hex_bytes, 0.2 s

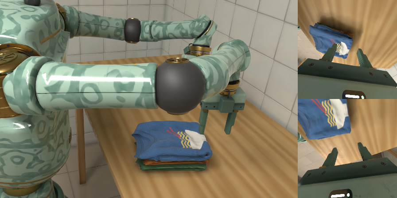R 211 462 714, -2 100 0, 99 2 13, 64. L 186 462 934, -3 95 -30, 99 6 9, 63. Base. Camera 632, 3 47 88, 100 -7 0

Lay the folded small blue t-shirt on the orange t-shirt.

6F17A675A7E18047FE6C28E37817117C78757EB66E800800800
